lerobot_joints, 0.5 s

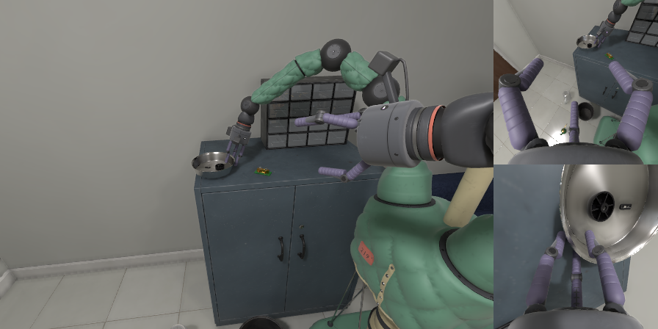R joints 33 21 12 86 2 37 35, 560 -482 979, 36 11 -93, 88 27 38, 36. L joints -1 -22 19 118 65 47 96, 437 61 1285, 47 -82 -31, -75 -56 36, 102. Torso joints 219. Camera 607 418 1436, -11 -88 -47, -99 14 -2
{"right_j1.pos": 32.6, "right_j2.pos": 20.6, "right_j3.pos": 11.7, "right_j4.pos": 85.6, "right_j5.pos": 1.6, "right_j6.pos": 37.3, "right_j7.pos": 35.3, "right_grip.pos": 35, "left_j1.pos": -0.7, "left_j2.pos": -21.7, "left_j3.pos": 19.1, "left_j4.pos": 118.4, "left_j5.pos": 65.2, "left_j6.pos": 46.8, "left_j7.pos": 95.7, "left_grip.pos": 100, "t1.pos": 218.8}

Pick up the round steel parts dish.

{"right_j1.pos": 32.4, "right_j2.pos": 20.7, "right_j3.pos": 11.7, "right_j4.pos": 85.4, "right_j5.pos": 0.7, "right_j6.pos": 37.5, "right_j7.pos": 36.2, "right_grip.pos": 0, "left_j1.pos": -0.7, "left_j2.pos": -21.6, "left_j3.pos": 19.1, "left_j4.pos": 118.4, "left_j5.pos": 65.2, "left_j6.pos": 46.8, "left_j7.pos": 95.6, "left_grip.pos": 100, "t1.pos": 218.8}
